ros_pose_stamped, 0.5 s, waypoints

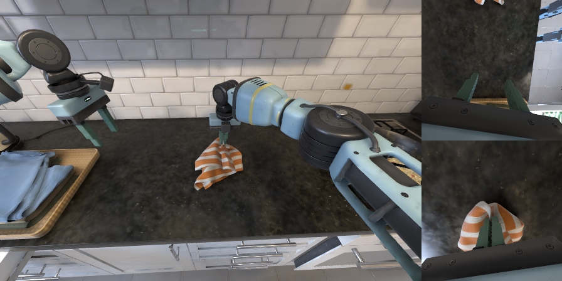R 617 -51 983, -1 0 -100, 5 -100 0, 3. L 479 297 1132, -2 -14 -99, -98 19 0, 55. Base. Head 0 42. Camera 143 0 1410, 74 0 -67, 0 -100 0
right_pose: {position: {x: 0.6169, y: -0.0509, z: 0.9830}, orientation: {x: -1.000, y: -0.023, z: 0.004, w: 0.000}}
right_gripper: {position: 0.0033}
left_pose: {position: {x: 0.4789, y: 0.2971, z: 1.1320}, orientation: {x: 0.637, y: -0.768, z: 0.045, w: 0.053}}
left_gripper: {position: 0.0548}
base: {forward: 0.0000, left: 0.0000, turn_left: 0.000}
head: {pan: 0.001, tilt: 0.732}

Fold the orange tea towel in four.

right_pose: {position: {x: 0.6169, y: -0.0509, z: 0.9750}, orientation: {x: -1.000, y: -0.023, z: 0.006, w: 0.001}}
right_gripper: {position: 0.0294}
left_pose: {position: {x: 0.4791, y: 0.2972, z: 1.1311}, orientation: {x: 0.637, y: -0.768, z: 0.045, w: 0.053}}
base: {forward: -0.0001, left: 0.0003, turn_left: 0.001}
